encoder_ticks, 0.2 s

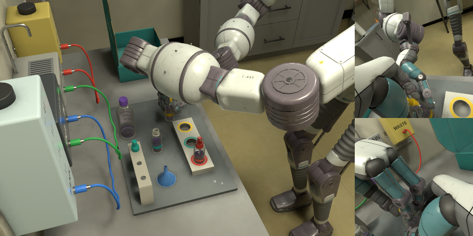R joints 30 41 -49 117 -23 -52 139, 647 -94 64, 58 64 -50, 74 -67 1, 25, tips 23 35 153, 29 81 154, 6 81 155. L joints 88 18 -85 75 110 -80 -89, 650 -88 109, 1 -1 -100, 77 64 0, 12, tips 23 -42 153, 30 -75 155, 6 -76 155. Torso joints 517. Base. Camera 890 853 901, -20 -71 -67, -96 29 -2
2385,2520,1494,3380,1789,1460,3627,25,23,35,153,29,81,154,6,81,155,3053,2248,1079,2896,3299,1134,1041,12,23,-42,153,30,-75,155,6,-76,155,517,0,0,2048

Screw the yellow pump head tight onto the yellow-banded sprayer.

2409,2560,1478,3369,1839,1549,3605,10,25,70,140,29,59,146,7,68,150,3074,2176,1049,2811,3303,981,814,0,22,-52,150,30,-69,153,6,-74,153,518,0,0,2048
